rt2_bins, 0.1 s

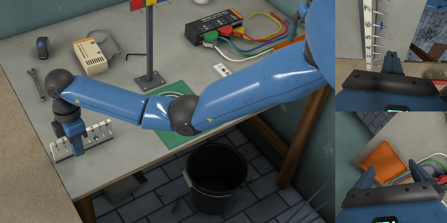R 638 4 136, 0 0 -100, 0 100 0, 94. L 234 741 77, -14 -7 -99, -87 -46 16, 4. Base. Camera -493 563 1013, 68 -6 -73, -6 -100 2

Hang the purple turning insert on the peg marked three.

0 128 128 128 128 128 128 0 131 129 128 128 128 128 255 128 128 128
